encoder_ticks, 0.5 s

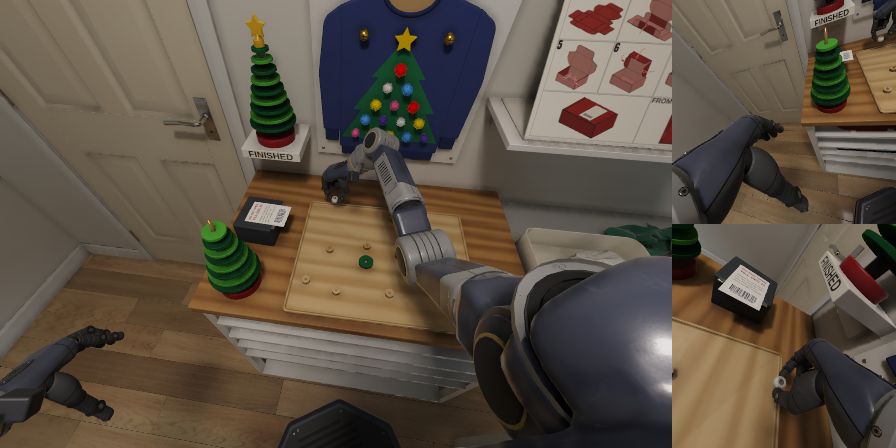R joints 18 54 -10 41 40 -75 -57, 662 -251 65, -2 2 -100, 73 68 0, 7, tips 15 31 124, 15 63 125, 6 44 66, -9 41 58, -21 40 53. L joints -63 -45 89 134 61 -81 14, 332 271 167, 0 -26 -97, -100 0 0, 96, tips 15 12 123, 21 -106 124, 4 -106 125, -13 -107 122, -28 -104 102. Torso joints 619. Base. Head -22 50. Camera 105 -29 656, 59 -24 -77, -37 -93 0
2255,2666,1937,2512,2499,1197,1398,7,15,31,124,15,63,125,6,44,66,-9,41,58,-21,40,53,1334,1541,3066,3577,2744,1129,2204,96,15,12,123,21,-106,124,4,-106,125,-13,-107,122,-28,-104,102,619,0,0,2048,1798,2617

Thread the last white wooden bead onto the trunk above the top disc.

2208,2597,1890,2841,2410,1079,1730,0,17,38,122,16,55,123,6,45,64,-10,42,57,-21,40,53,1336,1542,3063,3576,2743,1130,2202,96,15,12,123,21,-106,124,4,-106,125,-13,-107,122,-28,-104,102,620,0,0,2048,1798,2617
